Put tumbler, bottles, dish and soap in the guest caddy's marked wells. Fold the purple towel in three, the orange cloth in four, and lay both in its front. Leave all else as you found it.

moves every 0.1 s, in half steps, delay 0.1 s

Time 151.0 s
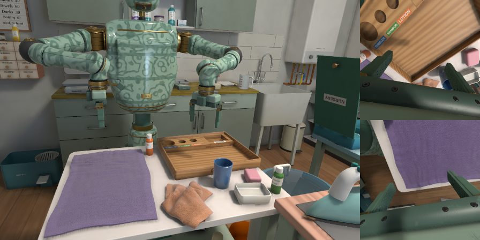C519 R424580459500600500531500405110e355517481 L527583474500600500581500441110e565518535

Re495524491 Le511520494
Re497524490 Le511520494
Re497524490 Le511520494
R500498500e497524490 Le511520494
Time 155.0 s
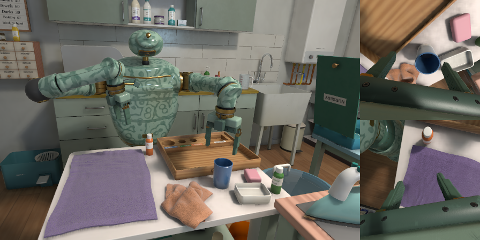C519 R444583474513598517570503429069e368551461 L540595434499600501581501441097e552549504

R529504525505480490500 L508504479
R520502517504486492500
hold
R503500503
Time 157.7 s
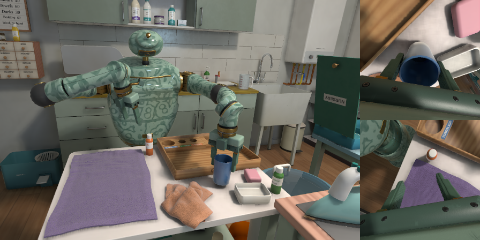C519 R450584479517596524581500441066e373554459 L541608429501600500581500441067e547556501

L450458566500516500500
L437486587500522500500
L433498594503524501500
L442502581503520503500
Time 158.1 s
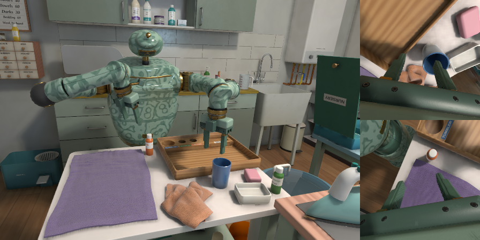C519 R450584479517596524581500441066e373554459 L532596441501600498574498432059e559552508

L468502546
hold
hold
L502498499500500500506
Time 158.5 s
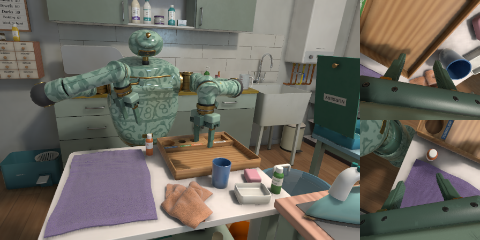C519 R450584479517596524581500441066e373554459 L524596452500600499567499426059e563551512

L508498487500496500500
L520498471500492500519
L535500451500486500500
L547500435500484500513
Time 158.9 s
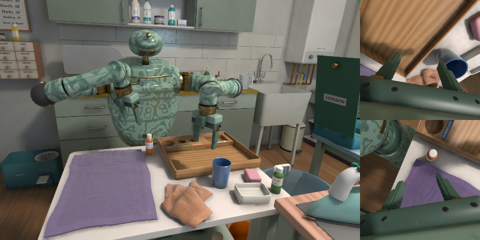C519 R450584479517596524581500441066e373554459 L526596450500600500569500427077e562551511

L551500427500482500500
L547500431499482498506
L538500446499486498500
L527500464497490499500
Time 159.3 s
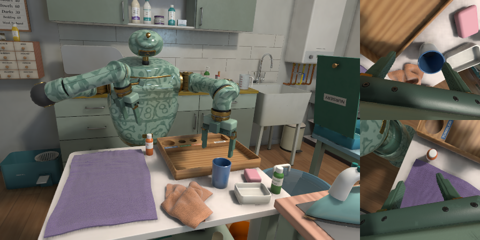C519 R450584479517596524581500441066e373554459 L536596434500600501578501437098e552551504

L515498481497494499500
hold
hold
hold
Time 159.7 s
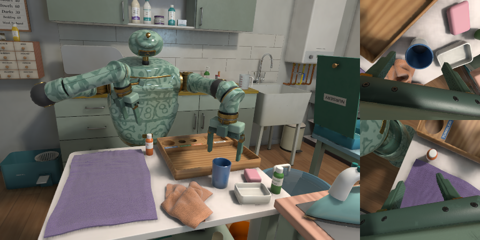C519 R450584479517596524581500441066e373554459 L540596429500600500581500441098e546551501

L498518501
L498538501
L500554500
L500560500
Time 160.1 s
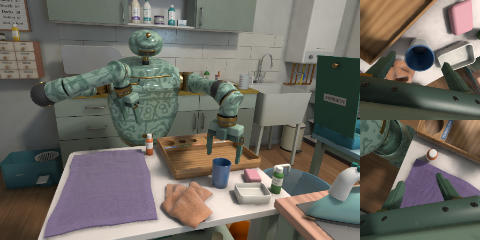C519 R450584479517596524581500441066e373554459 L540599429500600500581500441098e546553501

L501552502
L501538502
L501518502
hold
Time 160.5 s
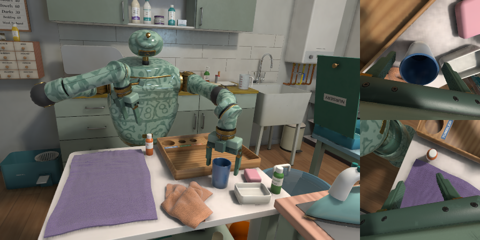C519 R450584479517596524581500441066e373554459 L540611429500600500581500441098e547559501

L500498500
hold
hold
L499498503500500500460
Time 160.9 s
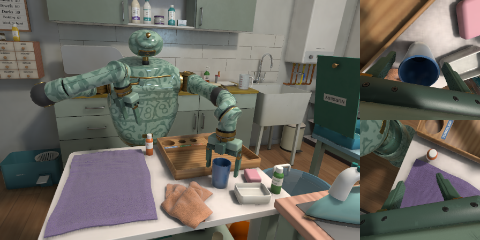C519 R450584479517596524581500441066e373554459 L540612429500600500581500441098e547560501

L499498503500500500460
L501498502500500500465
hold
L500496500
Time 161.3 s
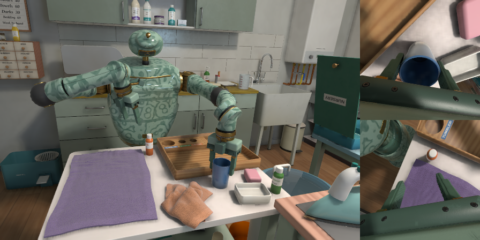C519 R450584479517596524581500441066e373554459 L540612429500600500581500441067e547560501

L500478500
L499456503
L490432514500504500500
L480420529500508500500
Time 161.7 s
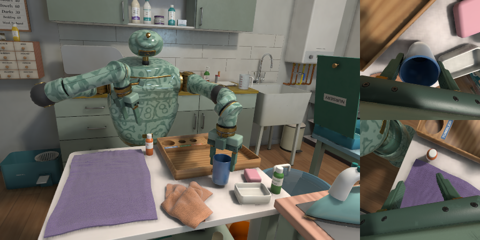C519 R450584479517596524581500441066e373554459 L540607429500600500581500441067e547558501

L460438552500514500500
L444468576501518502500
L436492591503522501500e559490542
L435498594503524501500
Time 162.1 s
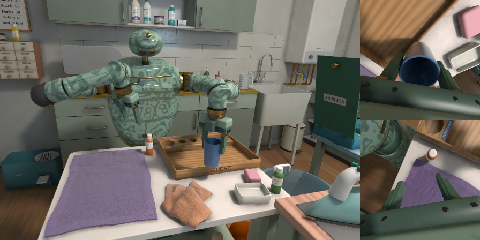C519 R450584479517596524581500441066e373554459 L531596441500600499574499433067e557553507

L433500594503524501500
L431500595503524501500
L433500594503524501500
L433502592503522501500
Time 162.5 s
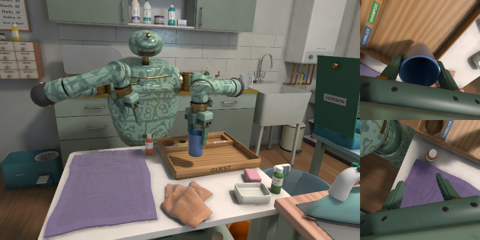C519 R450584479517596524581500441066e373554459 L517597461501600499561499421067e565551514

L433502592501522502500
L433500594501524502500
L433500594503524501500e492496494
L433500592502524499500
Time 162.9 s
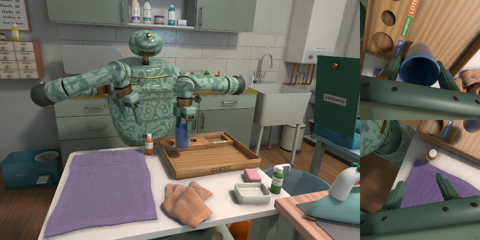C519 R450584479517596524581500441066e373554459 L504597480500600499547499412067e567549516

L434500590500522500500
L440504582501520502500
L457516557503516501500
L477524533
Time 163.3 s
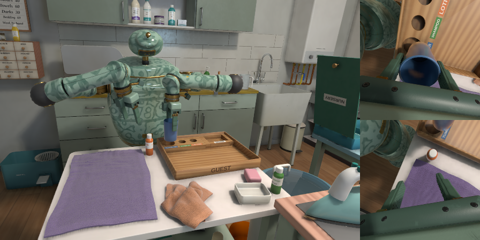C519 R450584479517596524581500441066e373554459 L491598497500600499533499406067e563547512

L488518516
L496506508
hold
L500498500500502500500
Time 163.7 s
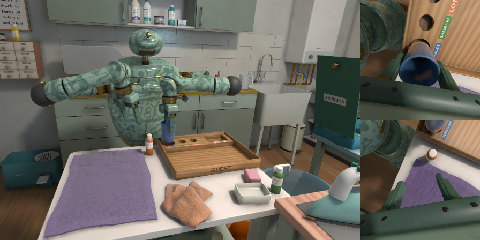C519 R450584479517596524581500441066e373554459 L489602500500600500531500405067e561549510

hold
hold
hold
L503502503
L506504506
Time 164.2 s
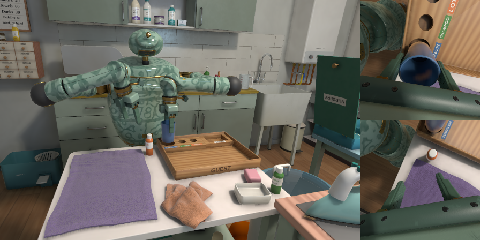C519 R450584479517596524581500441066e373554459 L489602500500600500531500405067e561549510

L504506505
L501508504
L498510501
L498510501
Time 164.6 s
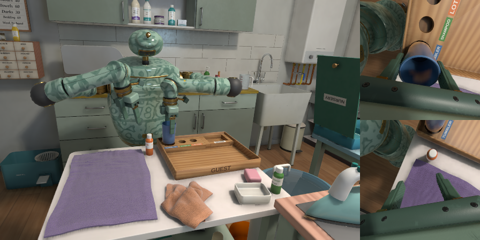C519 R450584479517596524581500441066e373554459 L490604501500600500531500405067e562550511

L497508499
L496508499
L496510501e497518497
L498510501e499518498
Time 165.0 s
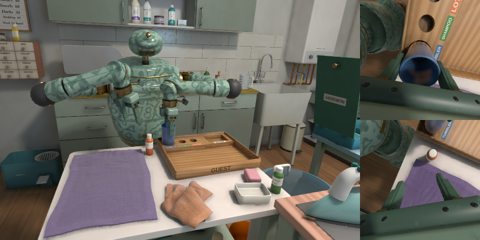C519 R450584479517596524581500441066e373554459 L490605500500600500531500405067e561552510

L501510502
L501510502
L501510502
L503510501
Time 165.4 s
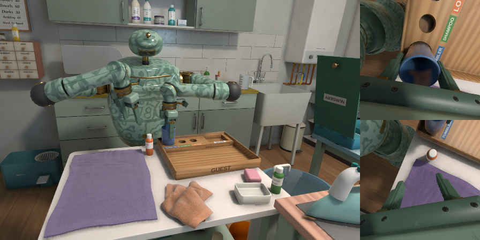C519 R450584479517596524581500441066e373554459 L490608500500600500531500405067e561555510

L501510502
L501508502
L499508503
L500508500
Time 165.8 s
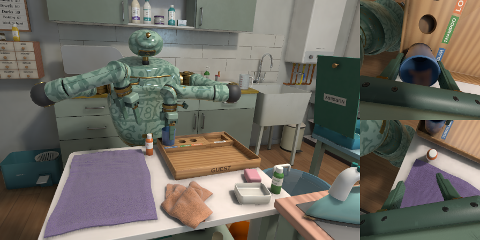C519 R450584479517596524581500441066e373554459 L490610501500600500531500405067e561557510

hold
L500498500
hold
hold
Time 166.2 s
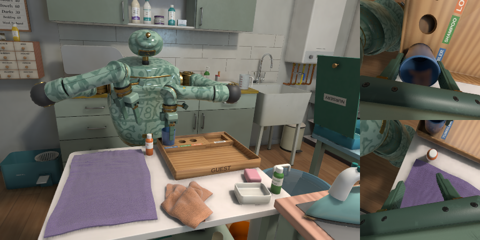C519 R450584479517596524581500441066e373554459 L490611501500600500531500405067e561558510

hold
hold
hold
L500500500500500500511
hold
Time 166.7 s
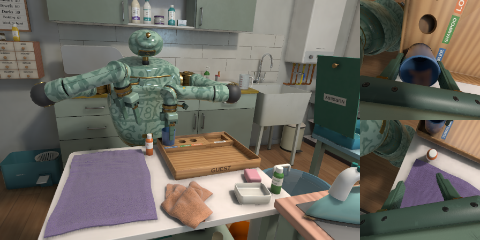C519 R450584479517596524581500441066e373554459 L490611500500600500531500405067e561558510

hold
hold
L501494502
L501478502
L500456500
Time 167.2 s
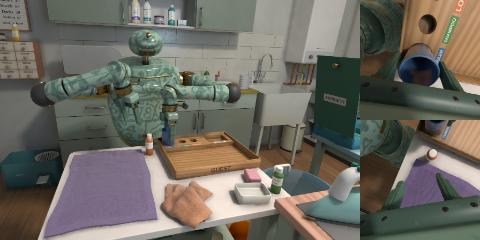C519 R450584479517596524581500441066e373554459 L490610500500600500531500405078e561557510

L503428497
L512412490497504499500
L540432468495516497500
L571464444494526494497e538502534
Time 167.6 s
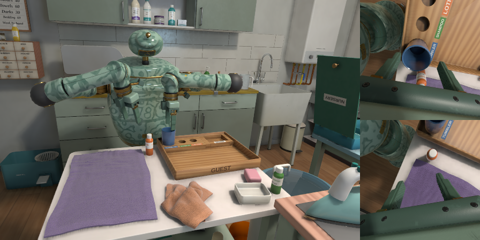C519 R450584479517596524581500441066e373554459 L492595499501600498528498404078e562546512

L589490430493530492500e543530537
L592500427491532490500e538536534
L592502427491534490500e530540530
L592502427492532488500
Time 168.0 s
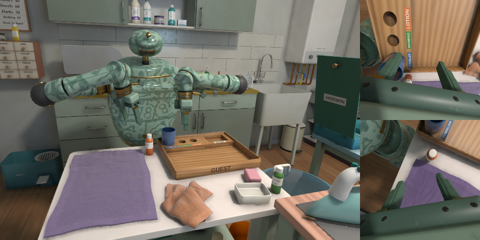C519 R450584479517596524581500441066e373554459 L510593484505600493506493400075e570549519

L594502426492532488500
L594504426492532488497
L594504426491534486500
L594504424491534486500
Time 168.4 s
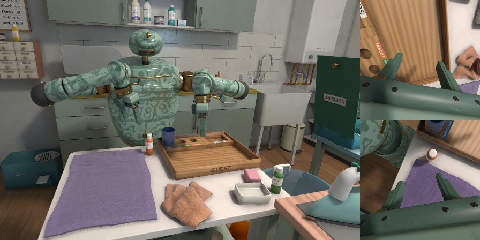C519 R450584479517596524581500441066e373554459 L529593468509599486482488402072e574556524

L592502425493532485500e493546498
L592502425493532485500
L590504426493532485500
L592504427493532483497
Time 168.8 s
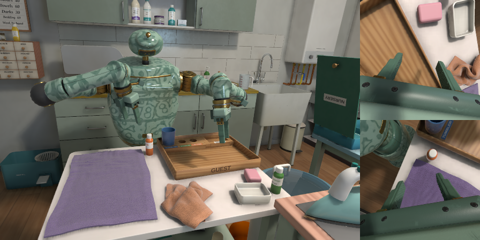C519 R450584479517596524581500441066e373554459 L546593454514597480460487409072e573565523

L590504428495530483500
L590502428495530483496
L590504428495532483500
L592502427496532480500
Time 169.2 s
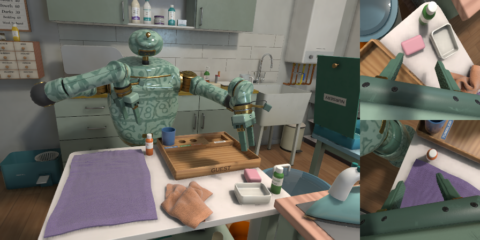C519 R450584479517596524581500441066e373554459 L568593437519594473438490422068e568570518

L589502430496530480500
L582500434496528480500
L565500446495522485500
L545500463496514489500
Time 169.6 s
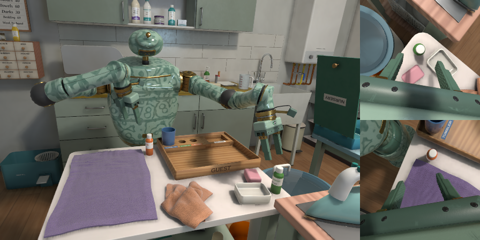C519 R450584479517596524581500441066e373554459 L584593424523592468423496436068e560564510

L524500482497508490500
L508498493
hold
hold
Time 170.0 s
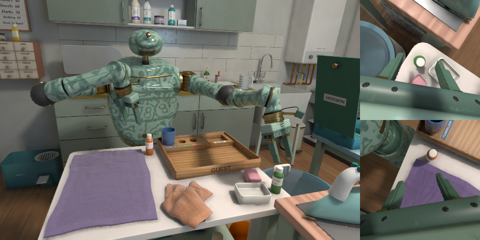C519 R450584479517596524581500441066e373554459 L590593419525590465419500442068e556559506

hold
hold
L497514497
L494530494
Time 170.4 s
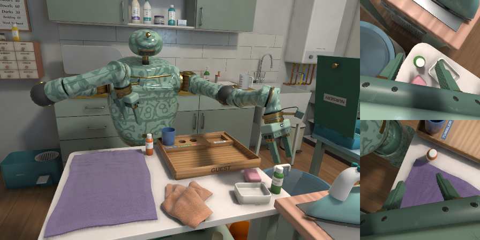C519 R450584479517596524581500441066e373554459 L590594419526590464419500441068e556559506

L494548495
L497558499
L501560502
L501556502
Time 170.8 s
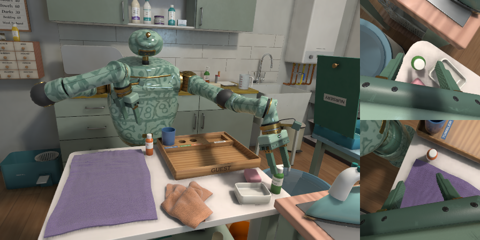C519 R450584479517596524581500441066e373554459 L589605418526590465419500441068e555563506

L501546502
L500534500
L500516500
hold
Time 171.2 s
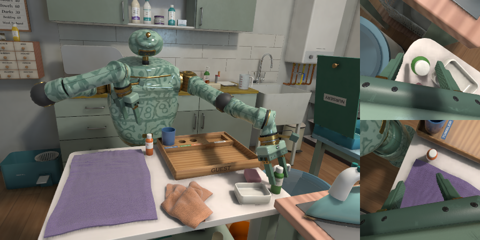C519 R450584479517596524581500441066e373554459 L589614418526590465419500441068e554568506

hold
hold
L499498503500500500460
L499498503500500500460
L500498500500500500460
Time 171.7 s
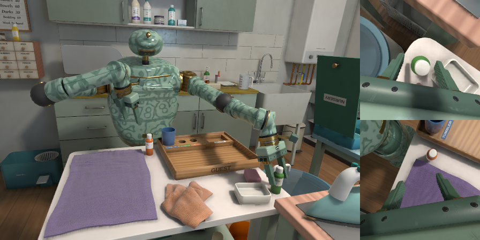C519 R450584479517596524581500441066e373554459 L589614418526590465419500441064e554568507

L500498500500500500489
hold
hold
L501488502
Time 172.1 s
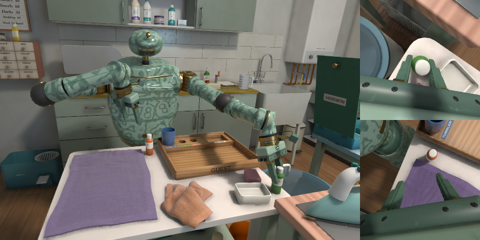C519 R450584479517596524581500441066e373554459 L589614418526590465419500441032e554568506

L501470502
L495446506501498502500
L486424515501494502500
L468428533501486504500
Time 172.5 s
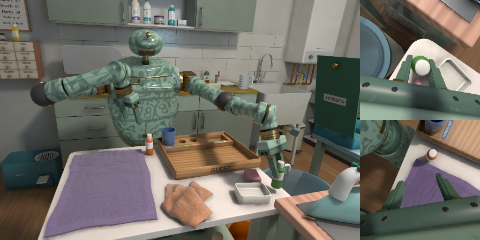C519 R450584479517596524581500441066e373554459 L588606418525590465420500441032e555566507

L447456559504476505500e544528539
L432482576504470505500
L425496582506468506500
L425500582506466506500
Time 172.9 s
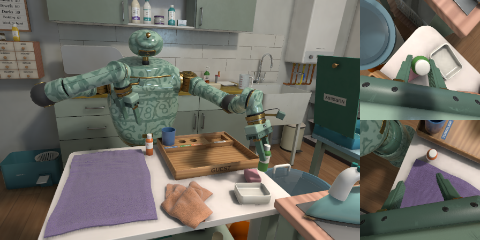C519 R450584479517596524581500441066e373554459 L579598429528591469429498430032e563571514

L425502582506466506500
L423502583506466505500
L423500583505466503500e530464522
L425500580505466503500e533436519
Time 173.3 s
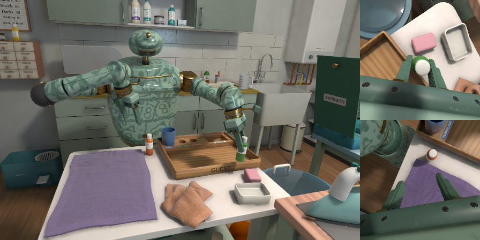C519 R450584479517596524581500441066e373554459 L563598446531593479448498415032e569575521

L425502582505466503500e525428513
L426504584505466503500
L424502585504464501500
L424502585504464501500
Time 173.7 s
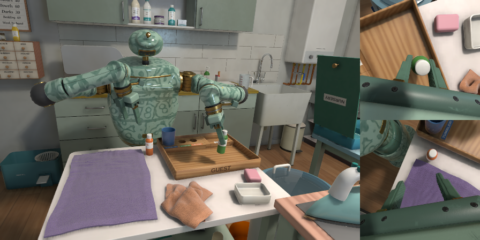C519 R450584479517596524581500441066e373554459 L546599465535593489473499404032e574562524

L423500583502466499500
L423500583502466499500
L424500585503464497500
L424500585503464497500e461444468
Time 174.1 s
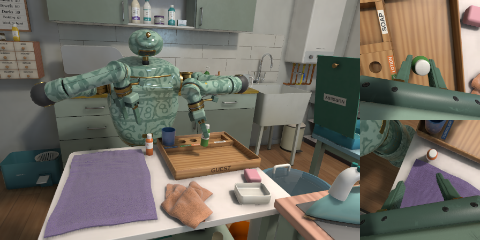C519 R450584479517596524581500441066e373554459 L530599482537593499497500400032e572548521

L423500583503466495500e453450464
L425500582502468493500e448454462
L428500577500468494500
L442508562501474496500
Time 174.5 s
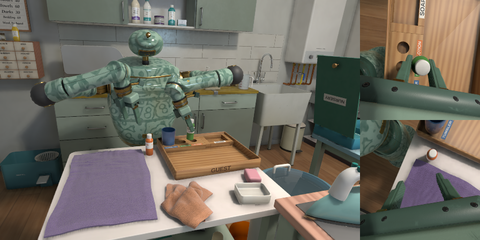C519 R450584479517596524581500441066e373554459 L515600499541591508521500402032e562537514

L464520539501484497500
L483524520502492499500
hold
L499502503
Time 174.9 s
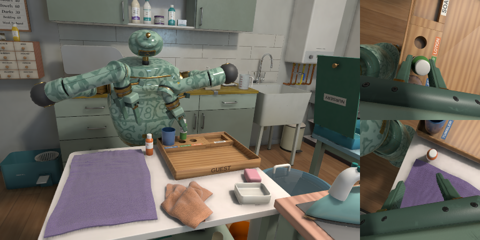C519 R450584479517596524581500441066e373554459 L508603506542590513531500405032e554535509

hold
hold
L498500501
L497504503
L495506504
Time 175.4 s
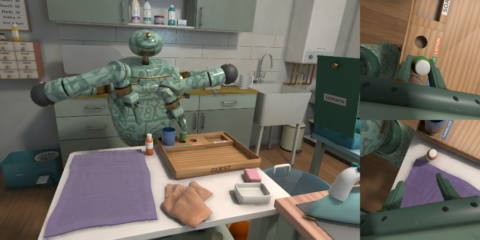C519 R450584479517596524581500441066e373554459 L508604506541590513531500405032e554535508

L497508503
L498510501
L500512500
L500510500
